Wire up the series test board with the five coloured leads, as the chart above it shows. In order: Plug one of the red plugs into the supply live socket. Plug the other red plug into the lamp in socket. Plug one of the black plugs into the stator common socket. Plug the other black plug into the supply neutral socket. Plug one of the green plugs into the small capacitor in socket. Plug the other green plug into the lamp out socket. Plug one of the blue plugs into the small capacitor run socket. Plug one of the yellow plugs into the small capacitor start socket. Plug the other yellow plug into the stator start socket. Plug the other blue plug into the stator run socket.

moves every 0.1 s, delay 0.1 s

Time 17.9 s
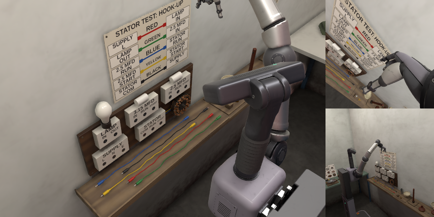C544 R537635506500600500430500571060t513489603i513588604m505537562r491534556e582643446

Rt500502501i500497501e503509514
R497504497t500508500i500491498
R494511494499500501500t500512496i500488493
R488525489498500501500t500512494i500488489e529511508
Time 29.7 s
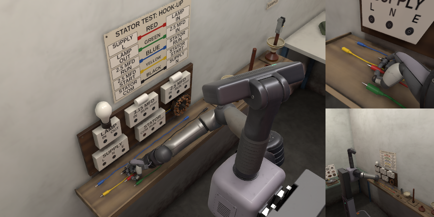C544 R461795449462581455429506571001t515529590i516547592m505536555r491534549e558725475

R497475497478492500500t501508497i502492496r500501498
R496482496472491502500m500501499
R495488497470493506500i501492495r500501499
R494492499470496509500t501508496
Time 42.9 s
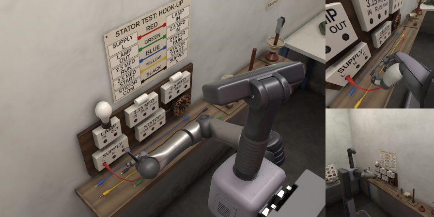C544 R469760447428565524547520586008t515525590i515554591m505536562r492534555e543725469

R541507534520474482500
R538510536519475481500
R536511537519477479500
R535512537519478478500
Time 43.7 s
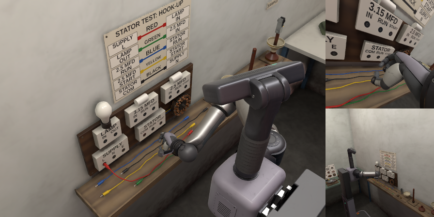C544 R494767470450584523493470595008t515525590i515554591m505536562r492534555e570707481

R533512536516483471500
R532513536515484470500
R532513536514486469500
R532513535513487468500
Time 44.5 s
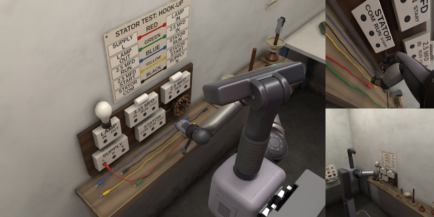C544 R518776495503591542438469572008t515525590i515554591m505536562r492534555e588697480

R525519534502493465500
R518524531499495467500
R510525524498497473500e466501502
R503522516497498481500e472505502
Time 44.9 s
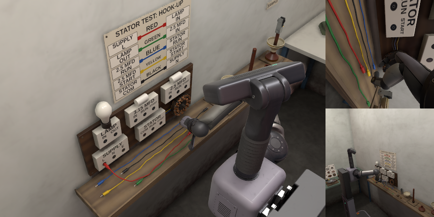C544 R529784509538580547424499565008t515525590i515554591m505536562r492534555e580693480

R499514508498499489500
hold
hold
hold
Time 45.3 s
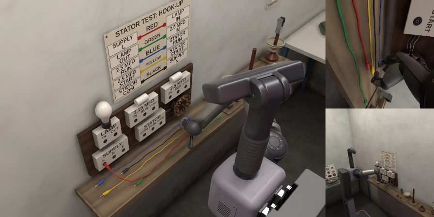C544 R529788512548575545423510564008t515525590i515554591m505536562r492534555e575694481

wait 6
R499499498
hold
hold
hold
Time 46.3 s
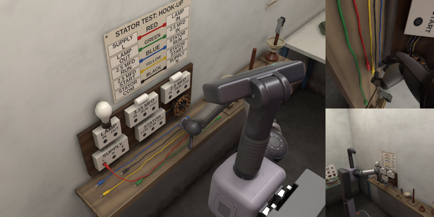C544 R529788512548575545423510564008t515525590i515554591m505536562r492534555e575694481

hold
R500502499
R500506500500501500500
R499512500
R499516501500502500500
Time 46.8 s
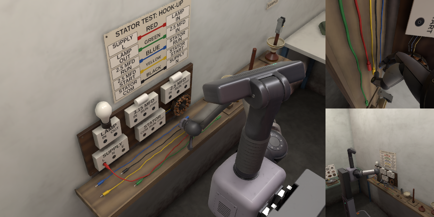C544 R529790512548575545424510564008t515525590i515554591m505536562r492534555e574695481

R499518500
R499516500
R499512499
R500508499
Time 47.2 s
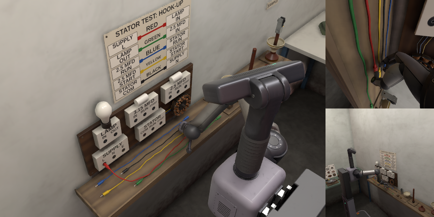C544 R529796512549575544425510565008t515525590i515554591m505536562r492534555e570699481

hold
hold
hold
R500501499t500504500i500496500
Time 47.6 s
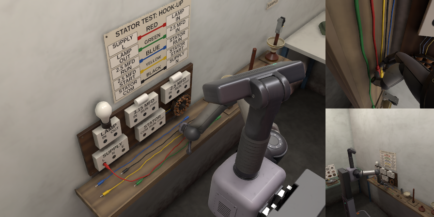C544 R529797512549575545425510565008t515525590i515554591m505536562r492534555e570700481

Rt500505500i501495500
R500502499
Rt500502500i501495500
Rt500496500i501495500
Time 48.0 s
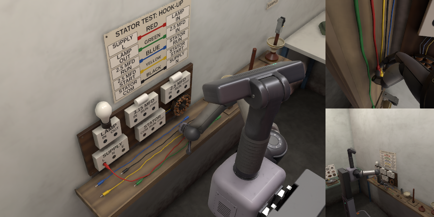C544 R529797512548575545425510565002t515529590i515551592m505536562r492534555e570700481

Rt500497500i500499500
Rt501504498i501494497m500500499r500500499
Rt501511495i502491494m500500497r500500497
Rt501513494i502488493
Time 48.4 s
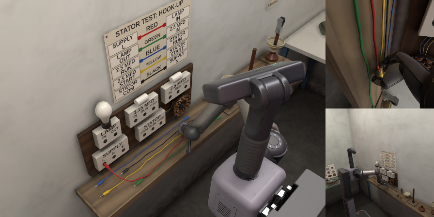C544 R529797512548575545425510565002t515529590i515549591m506536561r492534554e570700481

Rt501512494m500500497
Rm500500497r500500498
R501500499t502513493i503487493r500500498
R501498499m500500497r500500498
R501492499r500500498
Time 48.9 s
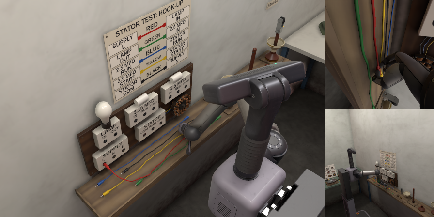C544 R529797512548575545425510565001t515529590i515550591m506536557r492534551e570700481

R501484499
R497472494500498500500t501512494i502488494m500500498r500500498e512482499
R491460485499494502500t501508496i502492496r500501498e519476498
R484455471498488504500t500506497i500493496m500501498e524473497
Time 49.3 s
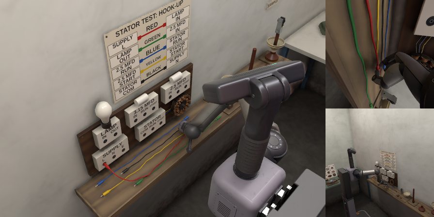C544 R529793512548575545424510565001t515529590i516549592m506536555r492534549e572697481

R477455458496483506500i497494497e521474495
R471459449496478507500t501507497i499492496m500501499r500501499e517477495
R468462446496476507500t501509496i501491495e511479494
R465463445497475506500t502511495i502490494e506480495
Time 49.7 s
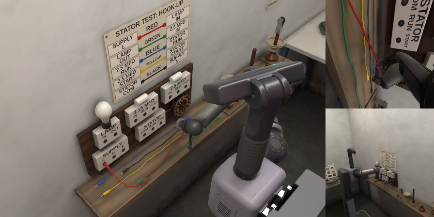C544 R522779500536580549414508550002t514529590i516549592m506537553r492535548e579688479

R463465446497475506500t502512494i503488493e498481494
R459466448497474505500t502514493i503487492e491482494
R456469450498474505500t501509495i501491494r499501500e485482494
R452471452499474504500t500506497i501493496e477482493
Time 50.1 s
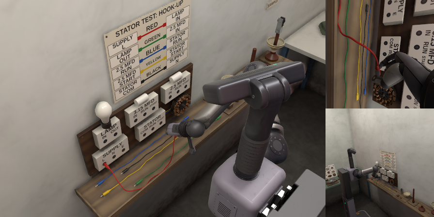C544 R507765480512584554402502519002t514529591i515549592m506538553r492536547e578680477

R449473454499475504500e471483491
R447475456500475503500e467483489
R446476457500475502500e465484487
R446476457501475502500e464483485
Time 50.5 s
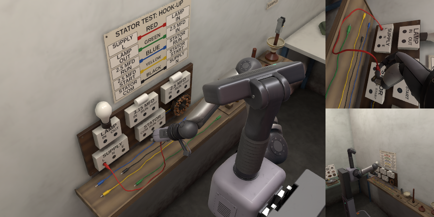C544 R489756465492584554401498489002t514529591i515549592m506538553r491537547e567674473

R446475457501475501500e463483482
R446475457501476501500t500507497
R446476458502476501500
R447479465502475500500t500508496i502492495
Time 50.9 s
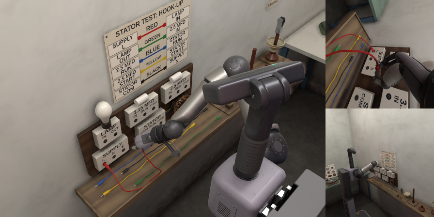C544 R473749453478583551407497464002t514529590i515549592m506538553r491537547e557669469

R448483477502475500500t501509495i502490494
R455489492502478500500t501511494i502489493
R465495506502482500500t502512494i503488492
R476499512502487500500t502513493i503487491
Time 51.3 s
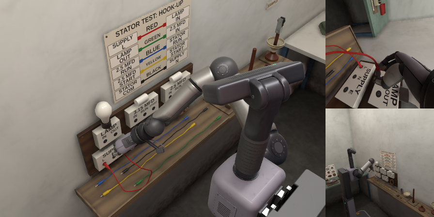C544 R455743443465582545420499440002t513529590i515549592m506538553r491537547e545663458

R485500512501491500500t502514493i503486491
R492500507501495500500
R497500503t501510495i502490493
Rt501506497i501493496
